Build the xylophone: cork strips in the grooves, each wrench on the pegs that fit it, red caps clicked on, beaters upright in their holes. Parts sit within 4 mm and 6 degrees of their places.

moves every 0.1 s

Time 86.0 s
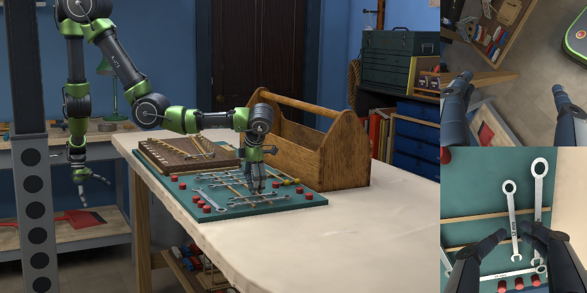C513 R530626647504599490536489407021t500480646i512518647m488519647e450564654 L360691828549584522448549430126t500575645i512426647m488426647e362578768

R499515499
R498510499
R498507500
hold
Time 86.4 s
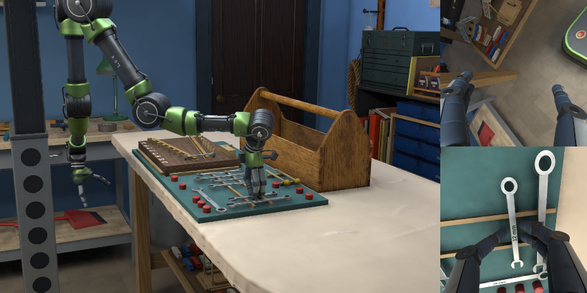C513 R530630647504599490536489407021t500480646i512518647m488519647e450564654 L360691828549584522448549430126t500575645i512426647m488426647e362578768

R499502500
hold
Rt500504500i500495500m500495500
Rt500505500i500494500m500494500
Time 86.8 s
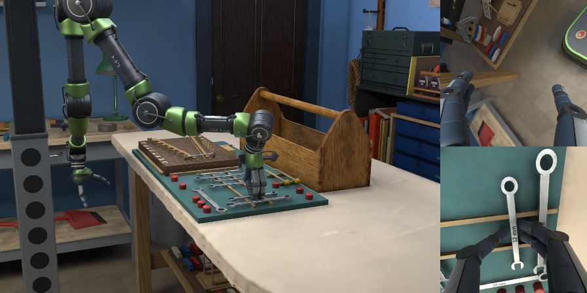C513 R530630647504599490536489407017t500482646i512516647m488517647e450564654 L360691828549584522448549430126t500575645i512426647m488426647e362578768

Rt500505500i500494500
Rt500505500i500494500m500494500
Rt500505500i500494500m500494500
Rt500501500i500496500m500494500
